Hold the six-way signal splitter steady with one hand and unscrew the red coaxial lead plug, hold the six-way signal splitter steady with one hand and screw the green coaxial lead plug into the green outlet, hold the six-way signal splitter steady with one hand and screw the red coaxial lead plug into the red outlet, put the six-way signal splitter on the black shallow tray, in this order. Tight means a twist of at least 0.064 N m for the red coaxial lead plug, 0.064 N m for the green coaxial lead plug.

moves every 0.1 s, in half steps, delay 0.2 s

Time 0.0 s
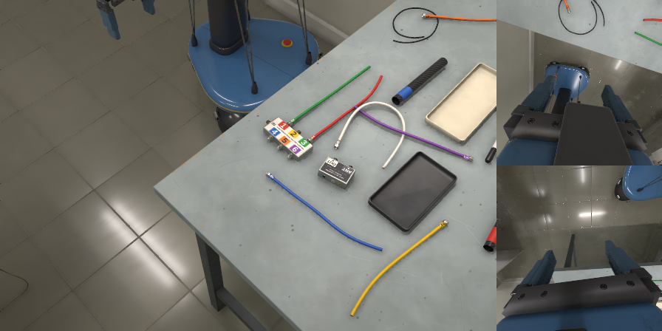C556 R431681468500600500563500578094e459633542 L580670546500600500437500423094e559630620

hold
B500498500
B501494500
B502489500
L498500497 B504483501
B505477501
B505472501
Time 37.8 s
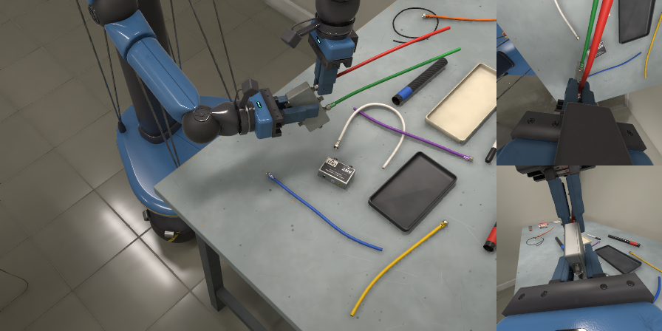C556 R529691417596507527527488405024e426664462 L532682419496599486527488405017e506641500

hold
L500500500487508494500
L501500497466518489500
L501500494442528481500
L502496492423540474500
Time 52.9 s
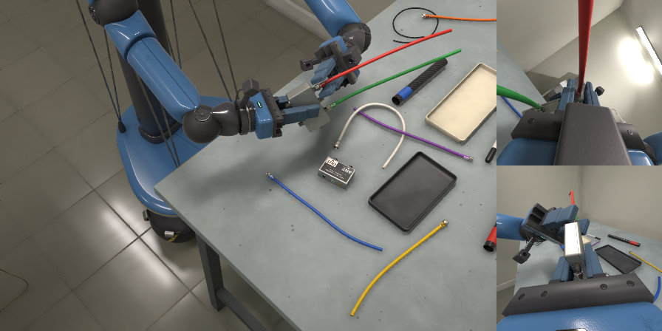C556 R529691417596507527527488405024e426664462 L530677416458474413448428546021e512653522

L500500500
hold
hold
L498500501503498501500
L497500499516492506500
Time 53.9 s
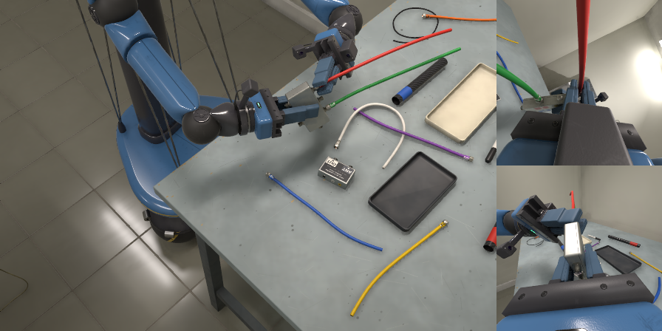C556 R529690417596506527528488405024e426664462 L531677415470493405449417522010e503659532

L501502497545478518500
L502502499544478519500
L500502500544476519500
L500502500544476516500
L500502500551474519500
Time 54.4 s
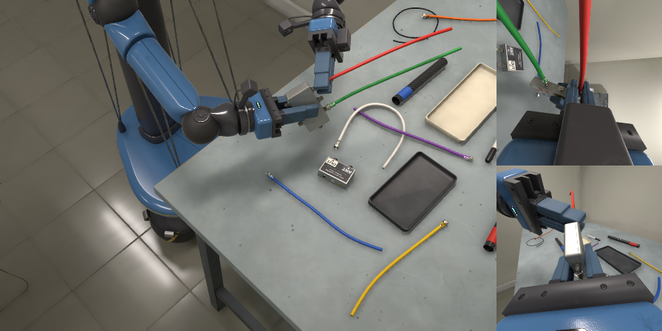C556 R529690417596505527527488405024e426664462 L531679415490533406463411473010e495662539

L502506499563468523500
L501508502573462527500
L502510503580458531500
L500508507585456530500
L498504511573460524500
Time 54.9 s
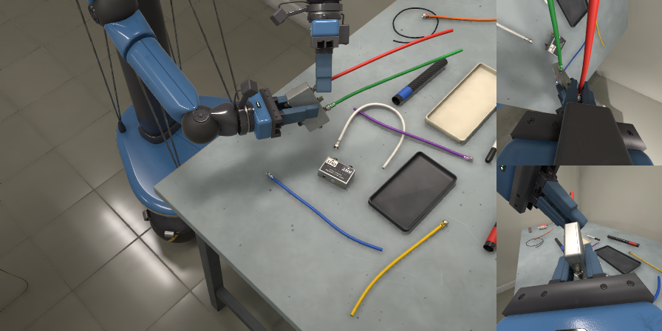C556 R529691416596506526526489404024e425664462 L532681417502585447501447415010e501654518

L496500512555470519500
L497498509529484512500
L497498507509494503500
L498498504
hold
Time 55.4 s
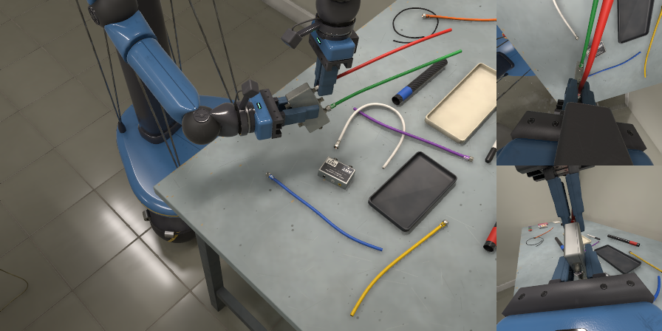C556 R529691417596506527527488405024e426664462 L532682419497599487527488405010e506641500

hold
hold
L497500499500500500511
hold
L498498501
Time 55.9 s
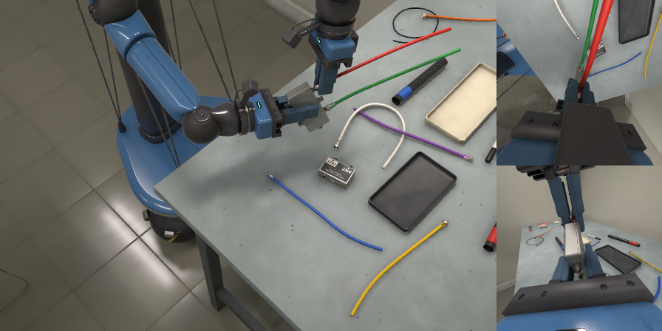C556 R529691417596506527527488405024e426664462 L532682419497599487527488405010e506641499

hold
L500500500497502499500
L502500499478512493500
L502500496457522485500
L501500494434534479500
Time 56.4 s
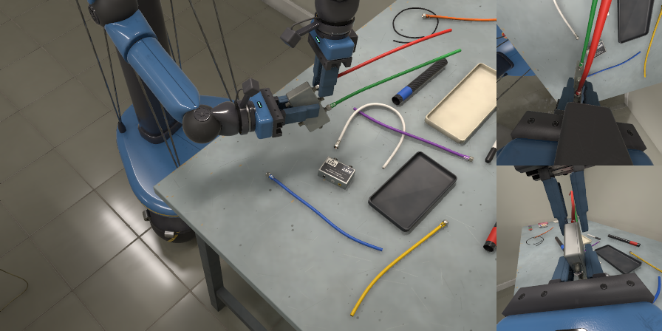C556 R529691417596507527527488405024e426664462 L532682418497599483525485405021e506641500

L499494491418542473500
L498490494416542471500
L498490494422540472500
L498492494431534476500
L499494496442526481500
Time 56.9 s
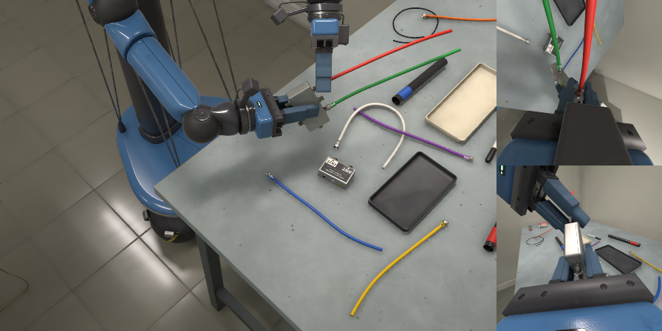C556 R529690417596507527527488405024e426664462 L532681416500567426485427434021e498659527

L499494496450524483500
L499494498453522483500
L498494501452522486500
L498494501454524485500
L497492499453524483500
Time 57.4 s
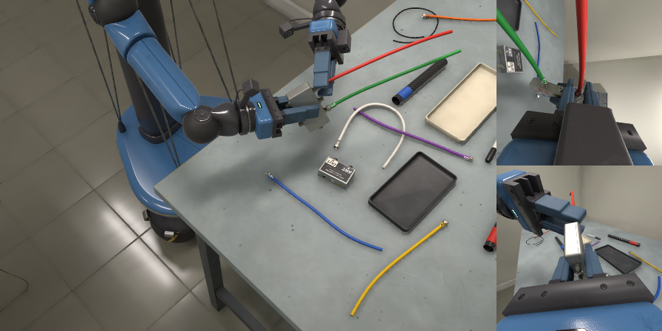C556 R529691417596507527527488405024e426664462 L531679415486523404459410485021e496662539

L496492501451524484500
L498492501454522485500
L498492501458520484500
L497492502465516487500
L497494502480510492500
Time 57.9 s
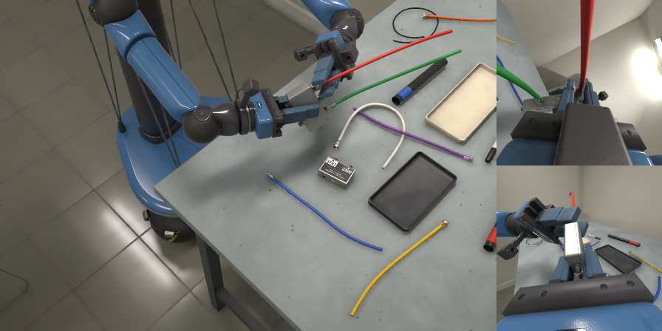C556 R529691417596507527527488405024e426664462 L531678415465484408449421533021e505658530

L498496501493504497500
hold
hold
L498500501500500500479
hold
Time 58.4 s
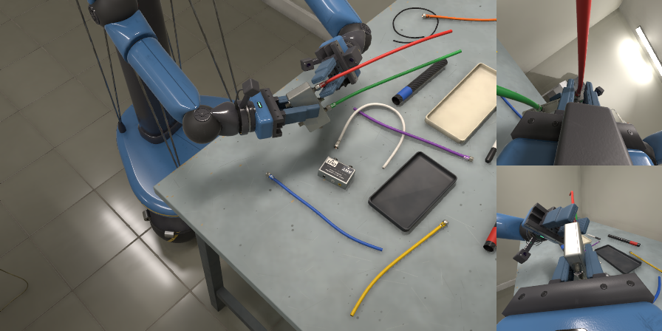C556 R529691417596507527527488405024e426664462 L531677416458474413448429547021e512653522

hold
hold
hold
hold
L498500501506498501500
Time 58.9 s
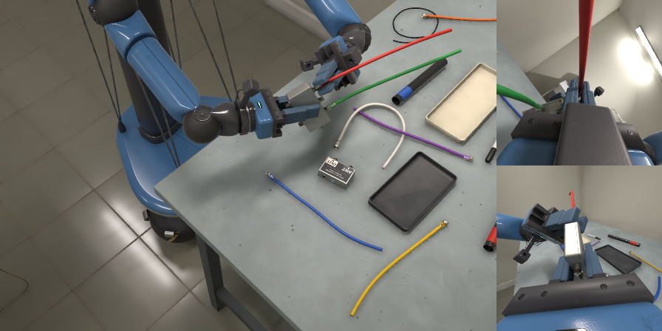C556 R529691417596507527527488405024e426664462 L531677416458474413448429547010e512653522

L497500499518492505500
L497500499528486510500
L497498502535484513500
L498500501540480514500
L499502498544478516500
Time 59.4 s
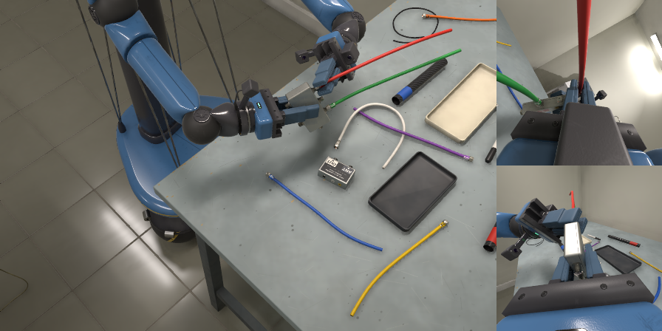C556 R529691417596506527528488405024e426664462 L531677415466487407448420530010e506658529

L499502498544478516500
L500502500544478516500
L500502500545478518500
L500502500545476518500
L500502500545476518500
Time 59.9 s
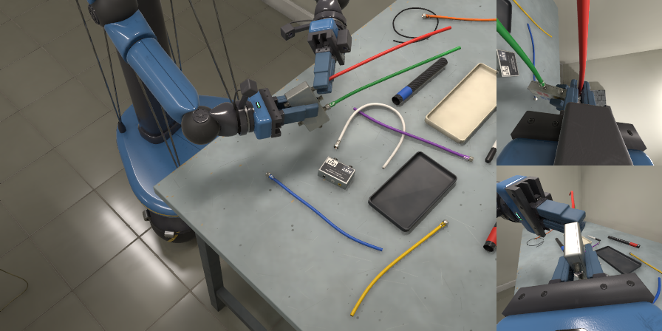C556 R529690417596505527527488405024e426664462 L531678415487525404459410482010e496662539

L500502500549476520500
L500506500561470524500
L501508502573462527500
L502508503582456530500
L500508507585454530500
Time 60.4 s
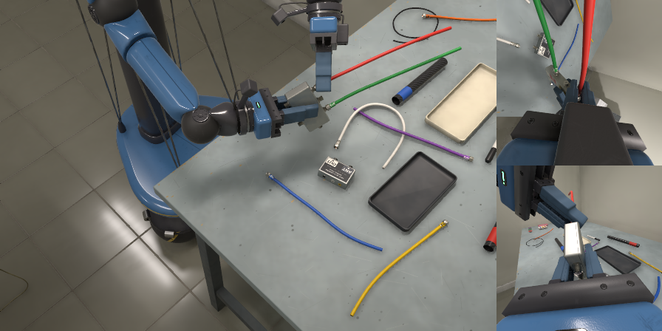C556 R529690417596505526526488404024e425664462 L532680416501570428487429431010e497660530

L498504511571462525500
L496500512554472520500
L497498509531484511500
hold
hold
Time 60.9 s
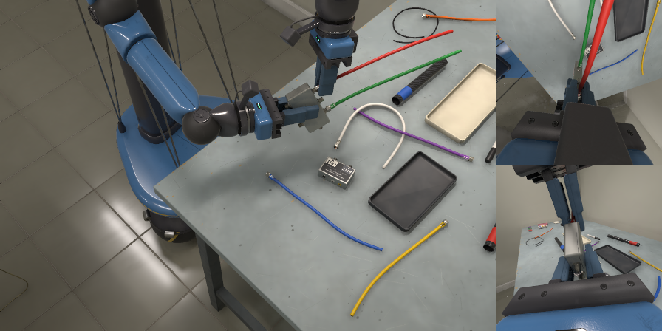C556 R529691416596506526527488404024e425664462 L532682418497599485526486404010e505642501

hold
hold
hold
hold
L498498501501500502511
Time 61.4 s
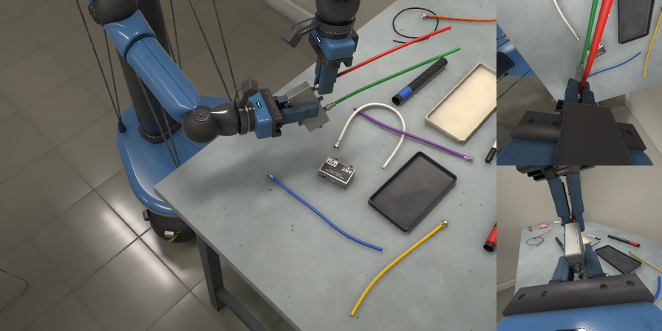C556 R529690417596506527527488405024e425664462 L532682419497599486527488404010e506641500

hold
hold
hold
hold
hold
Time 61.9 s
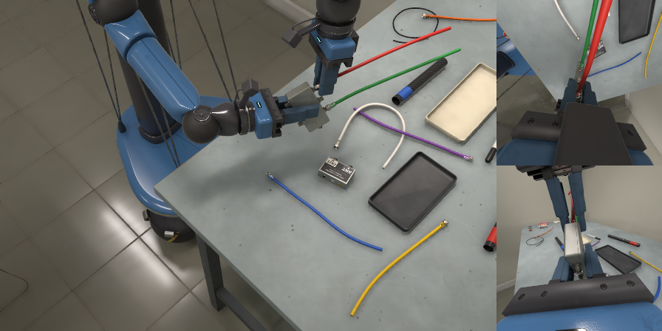C556 R529691417596507527527488405024e426664462 L532682419496599487527488404021e506641499

L500500500497502499500
L500500500481510493500
L501500497460520486500
L501500494435532478500
L500496493418542473500
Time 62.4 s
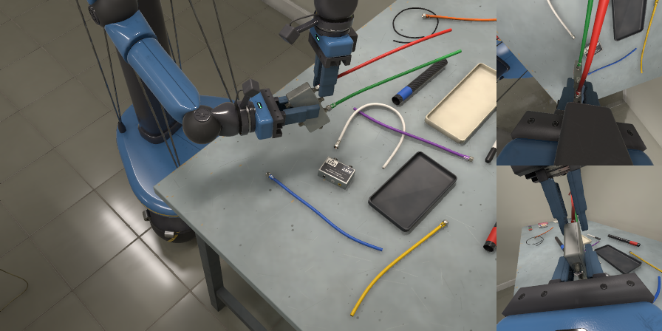C556 R529691417596507527527488405024e426664462 L532682418499597477521478405021e505643502

L497492492416542471500
L497490492422538472500
L498490494430534477500
L501492494441528479500
L499494496450524483500
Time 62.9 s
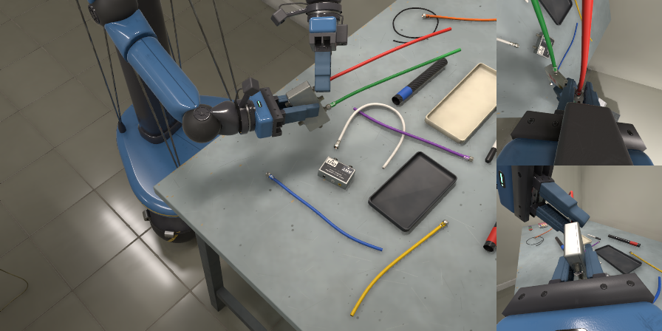C556 R529690417596507527527488405024e426664462 L532680416498558418478420444021e497660531

L499496498451524484500
L498496501451524484500
L498492501453522483500
L497490499454522485500
L497492499454524485500
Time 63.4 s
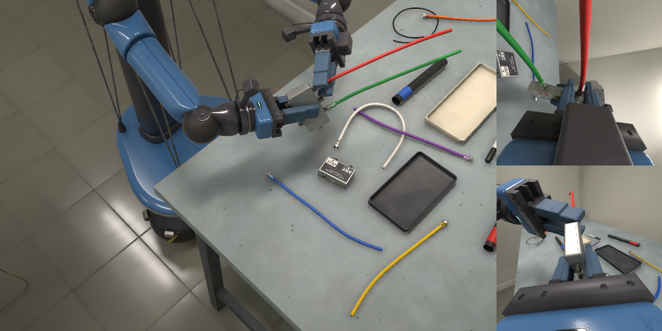C556 R529691417596507527527488405024e426664462 L531679415482515403456410494021e496662538

L498492501456522484500
L497492502458520484500
L497492502462518486500
L498494501476510492500
hold
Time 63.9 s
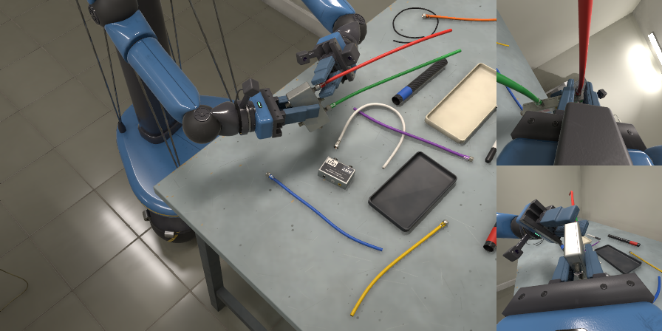C556 R529691417596507527527488405024e426664462 L531677416462479410448424540021e507657528

hold
L497498502502502499500
hold
hold
hold
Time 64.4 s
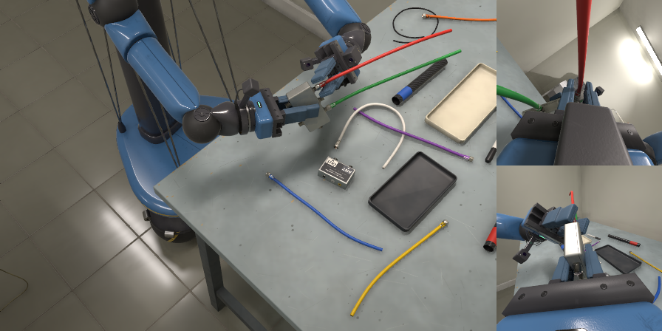C556 R529691417596507527527488405024e426664462 L530677416458474413448429546021e512653522

L500500500500500500479
hold
hold
hold
hold
hold
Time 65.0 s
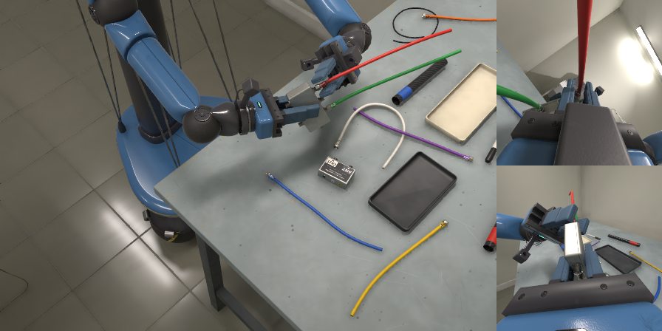C556 R529691417596507527527488405024e426664462 L531677416458474413448429546021e512653522

L498500501503498501500
L497500499515492505500
L497500499528486510500
L497498502535484513500
L498498501539480515500
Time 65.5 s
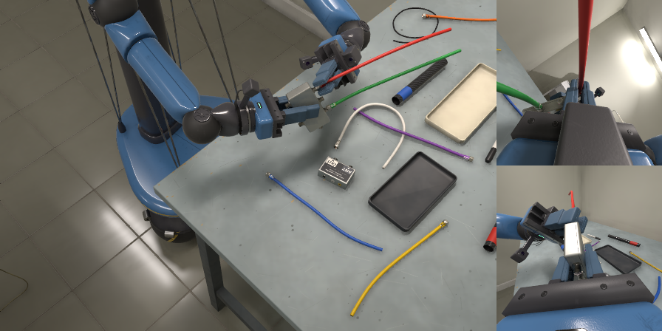C556 R529691417596506527528488405024e426664462 L531677415461478411447425541010e509655525

L500500500542478516500
L499502498544478516500
L501502497545478518500
L502502499544478519500
L500502500544476519500
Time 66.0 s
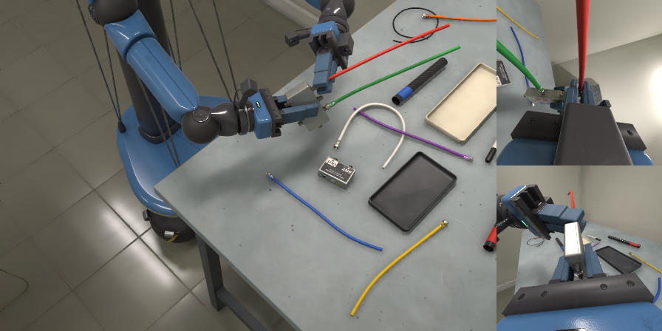C556 R529690417596505527527487405024e426664462 L531678415481512403454411498010e497662538

L500500500545476518500
L500502500551476519500
L500506500561470524500
L501508502571462528500
L502508503579458529500
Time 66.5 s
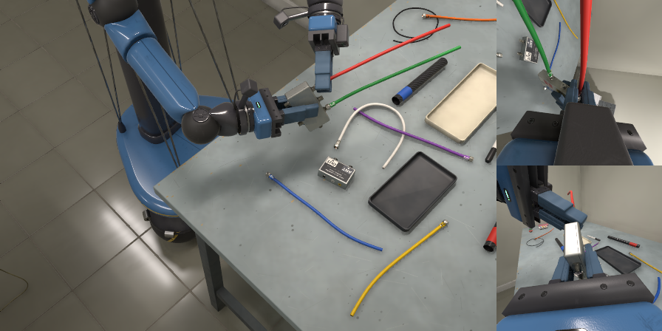C556 R529690417596505526527488404024e425664462 L532679416497553415474418449010e496661535

L500508507585456530500
L498504511574460525500
L496500512558468519500
L497498509532482512500
L497496507511494505500
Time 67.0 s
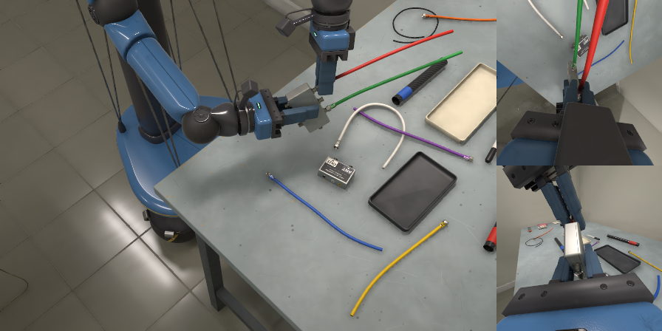C556 R529691416596506526526489404024e425664462 L532682418500596473518473405010e504646506

hold
hold
hold
hold
hold
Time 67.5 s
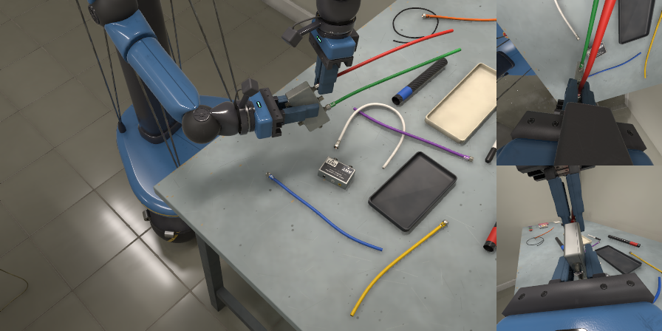C556 R529690417596506527527488405024e426664462 L532682419496599486527488405010e506641500

hold
L498498501500500500511
hold
hold
hold
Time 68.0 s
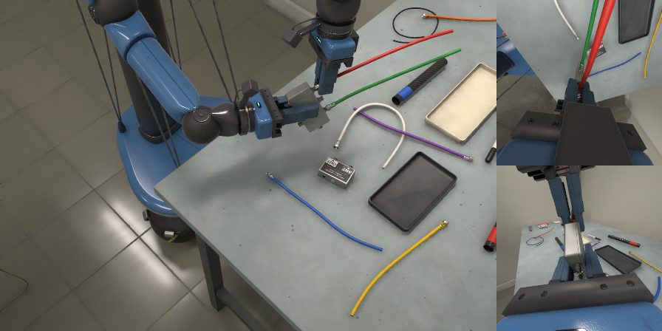C556 R529690417596506527527488405024e426664462 L532682419497599486527488405010e506641500

hold
hold
L500500500491506497500
L501500497472516490500
L501500494447528482500
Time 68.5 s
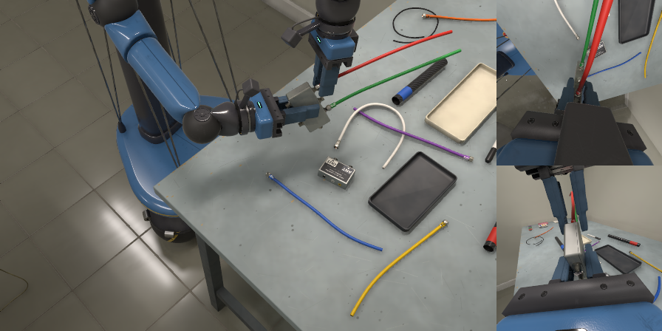C556 R529691417596507527527488405024e426664462 L532682419496599487527488405021e506641500

L500498493426538475500
L500494493416542471500
L498490494418540473500
L498490494424538476500
L498492494435532478500
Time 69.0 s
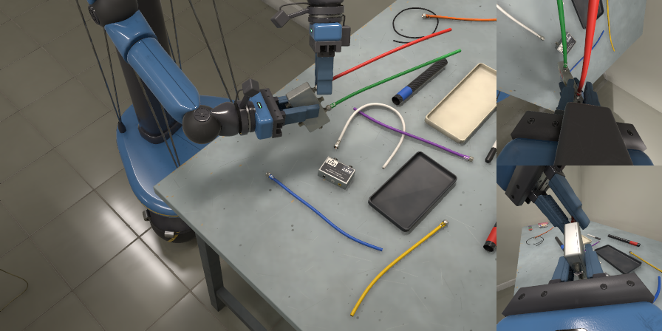C556 R529691417596507527527488405024e426664462 L532681417502578438495438422021e499657523

L499494496446526480500
L499496498451522484500
L499496498452522486500
L500494500453522483500
L498490501453524483500
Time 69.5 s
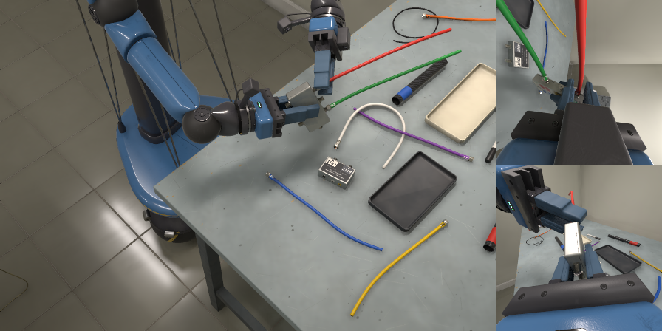C556 R529691417596507527527488405024e426664462 L531679415489532406463411474021e495662539

L496492501453524483500
L497492499453522483500
L498492501457522485500
L497490502460520486500
L497492502469514489500
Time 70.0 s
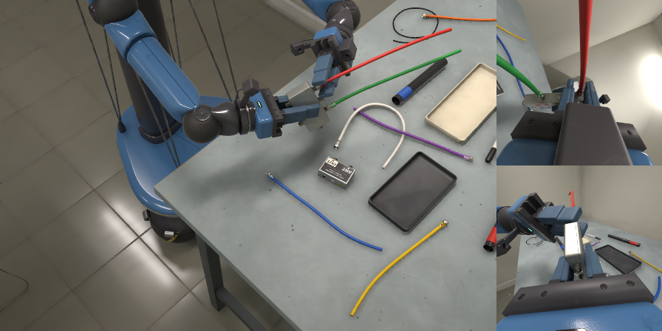C556 R529691417596507527527488405024e426664462 L531678415470492405449417524021e503659532

hold
hold
hold
hold
L498500501499500498479
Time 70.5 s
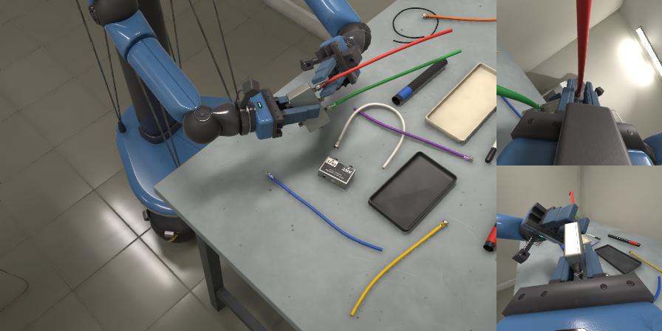C556 R529691417596507527527488405024e426664462 L531677416459474413448428546021e511653522

L500500500
hold
hold
hold
hold
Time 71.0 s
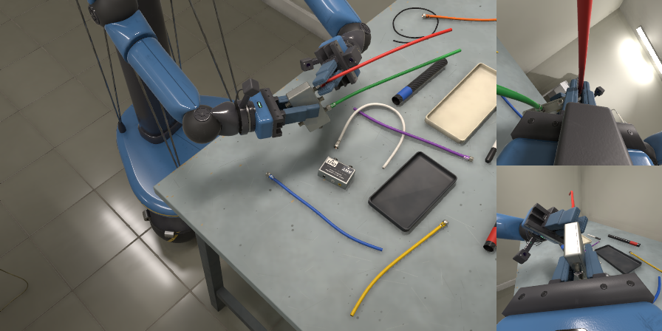C556 R529691417596507527527488405024e426664462 L531677416459474413447429546011e512653522

L498500501509498503500
L500500500523490509500
L498498501531484511500
L497498502538482514500
L498500501542480516500
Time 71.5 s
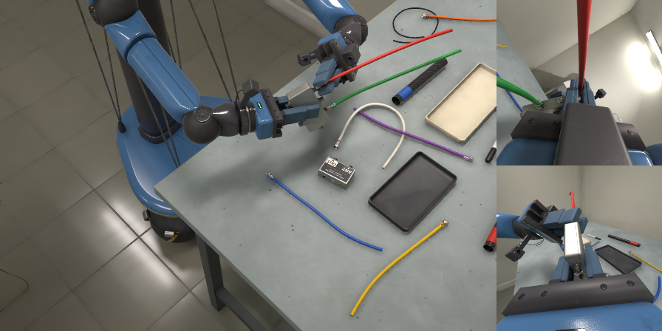C556 R529691417596506527528488405024e426664462 L531677415464483408448422534010e508656527

L500500500543478517500
L502500499545478518500
L502502499545478518500
L500502500543476517500
L500500500543476517500
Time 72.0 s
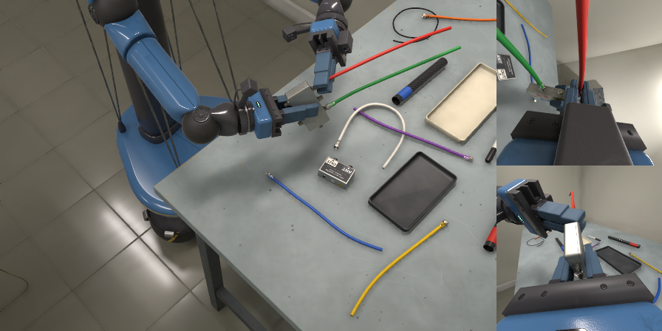C556 R529690417596505527527487405024e426664462 L531678415484521403457410488010e497662538

L500500500545478518500
L500504500555472521500
L501506502567466525500
L502508503576460529500
L502508506585456530500
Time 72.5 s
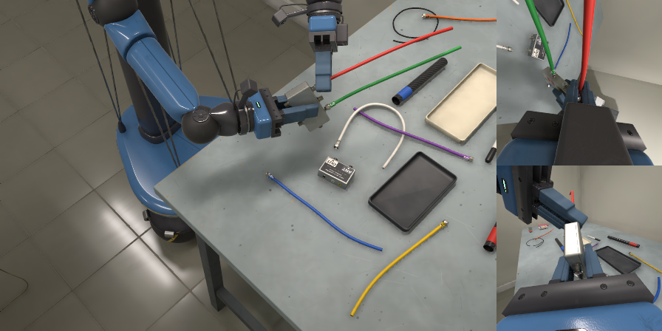C556 R529690417596505526527488404024e425664462 L532680416500563423481424438010e496661533

L501504509582456530500
L498502511566464524500
L496498512543476515500
L496496508522488507500
hold
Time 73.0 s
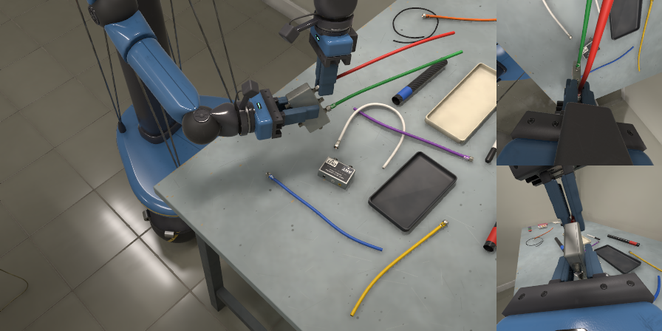C556 R529691416596506526527488404024e426664462 L532682418498598481524482404010e505644503

hold
L498498501
hold
L500498500500502500511
L498498501
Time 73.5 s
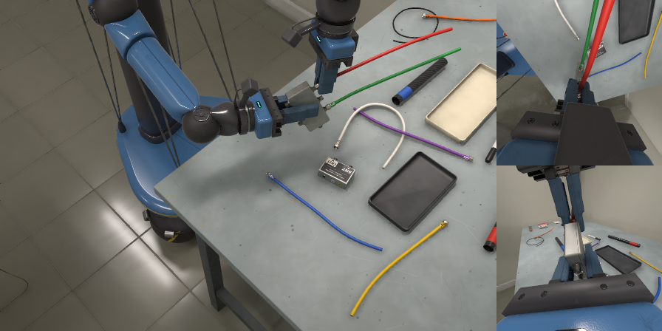C556 R529690417596506527527488405024e426664462 L532682419497599487527488405010e506641499

hold
hold
hold
hold
L502500499491504497500
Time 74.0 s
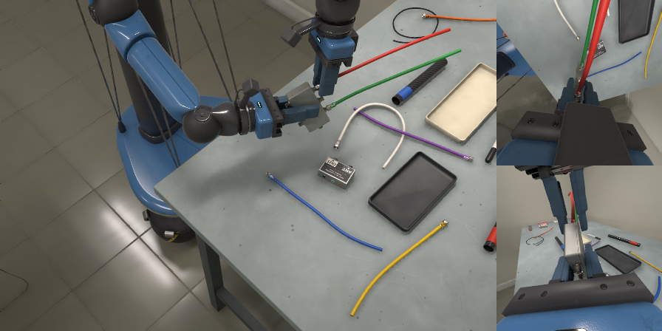C556 R529691417596507527527488405024e426664462 L532682419497599487527488404021e506641500

L502500496470514491500
L501500494447526482500
L500498493426538475500
L498494494416544471500
L498490494419542472500
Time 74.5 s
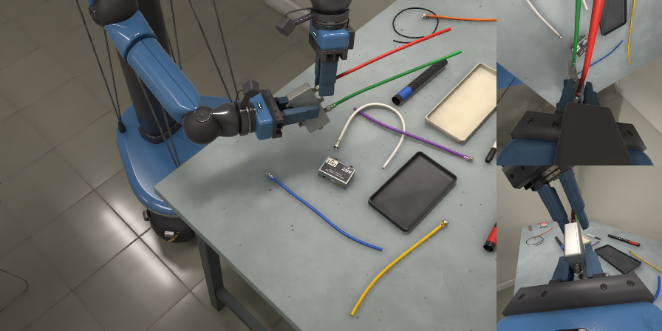C556 R529691417596507527527488405024e426664462 L532682417502591459510459410021e503649509

L497490492426536475500
L498492494435530478500
L499494496445526481500
L499494498451524484500
L498496501454524485500
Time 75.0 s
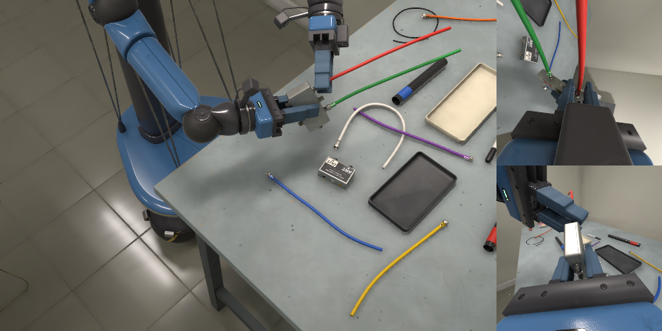C556 R529691417596507527527488405024e426664462 L532680416494544410469414460021e496662536

L498494501454522485500
L497492499451522484500
L497492499451524484500
L497492499453524483500
L497492499456522484500
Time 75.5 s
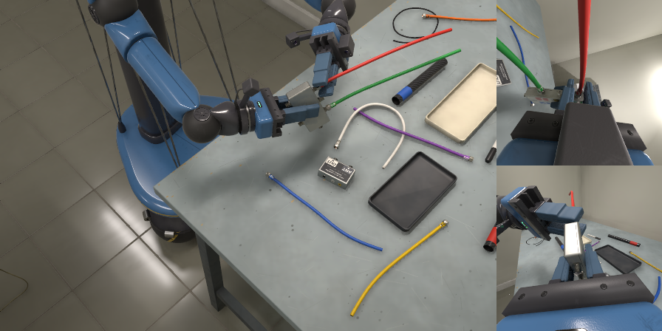C556 R529691417596507527527488405024e426664462 L531678415476503403453412509021e498662537

L497492502460520486500
L498492504472514490500
L499496503487506494500
L497498502
hold
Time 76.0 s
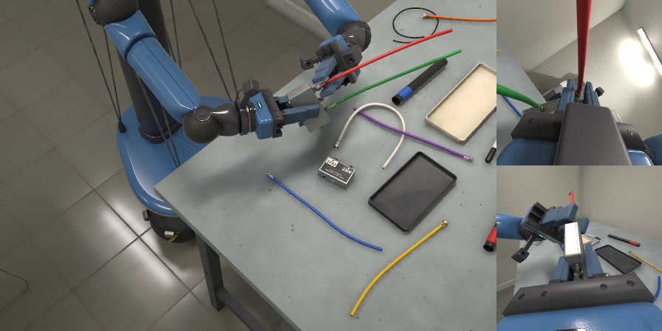C556 R529691417596507527527488405024e426664462 L531677416459474413448428546021e511654523

hold
L500500500500500500479
hold
hold
hold
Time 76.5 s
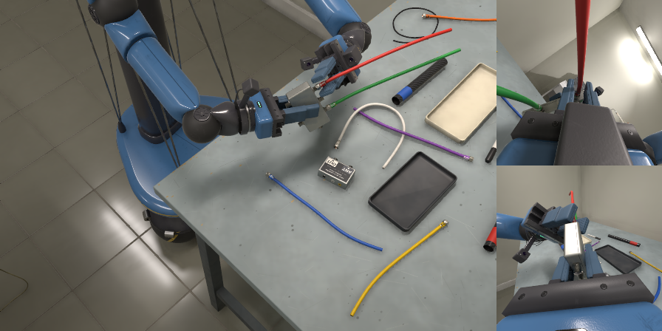C556 R529691417596507527527488405024e426664462 L531677416458474413448429546021e512653522

hold
hold
L497500499509496503500
L497500499524490508500
L497498499532484512500
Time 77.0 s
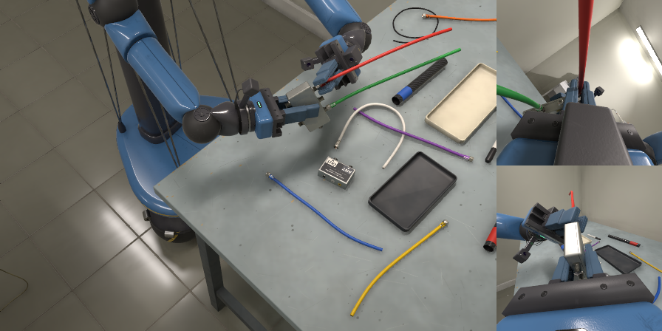C556 R529690417596507527527488405024e426664462 L531677416459475412448428545010e512653522

L497498502538480514500
L498500501542480516500
L499500498543478517500
L499502498545478518500
L500502500545478518500
